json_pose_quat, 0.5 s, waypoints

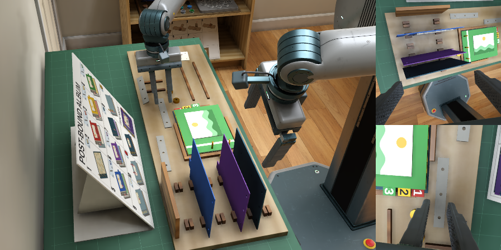R 664 -135 62, -7 6 -100, 98 -17 -8, 31. L 585 327 304, -3 -36 -93, -8 -93 36, 128. Base. Camera 959 926 924, -25 -71 -66, -95 31 3
{"right": {"position": [0.664, -0.135, 0.062], "rotation": [0.046, -0.765, -0.642, 0.008], "gripper": 0.031}, "left": {"position": [0.585, 0.327, 0.304], "rotation": [0.182, 0.982, -0.043, -0.009], "gripper": 0.128}, "base": [0.000, 0.000, 0.000]}

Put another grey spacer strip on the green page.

{"right": {"position": [0.665, -0.135, 0.029], "rotation": [-0.001, -0.740, -0.673, 0.000]}}
